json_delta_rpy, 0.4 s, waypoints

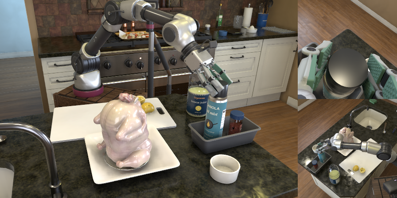R 593 726 242, 20 74 -64, 97 -25 0, 59. Camera 1452 833 579, -83 -36 -43, -40 92 1

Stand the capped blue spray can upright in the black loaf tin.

{"arm": {"position": {"x": -0.8, "y": 0.0, "z": -2.0}, "rotation": {"roll": -0.2, "pitch": 0.1, "yaw": 0.0}, "grip": 0.76}}
